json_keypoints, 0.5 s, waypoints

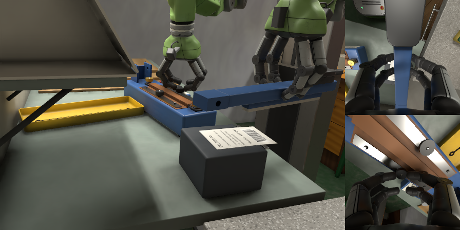R 479 70 74, -14 -11 -98, 64 -76 0, 18, tips 18 -18 129, 18 15 129, -18 14 129, -18 -14 129. L 483 395 160, 0 0 -100, 1 100 0, 29, tips 18 22 146, 18 -23 146, -18 -23 146, -18 22 146. Base. Camera 926 732 292, -50 -79 -35, -85 52 5
{"right": {"points": [495.3, 83.3, 192.1, 466.5, 84.4, 74.0, 490.9, 55.5, 73.9], "thumb": [18.1, -18.3, 129.3], "index": [18.4, 15.5, 129.5], "middle": [-18.4, 13.8, 128.9], "ring": [-18.4, -14.1, 129.0]}, "left": {"points": [482.8, 395.4, 280.0, 483.1, 419.7, 159.9, 482.7, 370.8, 160.0], "thumb": [18.3, 22.3, 145.8], "index": [18.4, -22.5, 145.6], "middle": [-18.4, -22.6, 145.6], "ring": [-18.4, 22.2, 145.9]}, "base": [0.0, 0.0, 0.000]}

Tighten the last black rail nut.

{"right": {"points": [496.5, 82.1, 192.0, 476.0, 94.7, 73.9, 473.9, 73.9, 73.9], "thumb": [18.0, -9.0, 127.6], "index": [18.4, 3.1, 125.6], "middle": [-18.4, 4.9, 125.3], "ring": [-18.4, -5.2, 125.4]}, "left": {"points": [482.4, 395.7, 281.2, 482.7, 412.6, 161.2, 482.5, 378.4, 161.2], "thumb": [18.2, -10.8, 128.8], "index": [19.4, 23.5, 117.6], "middle": [-17.4, 23.4, 118.6], "ring": [-17.4, -23.7, 117.8]}, "base": [0.1, 0.0, 0.000]}
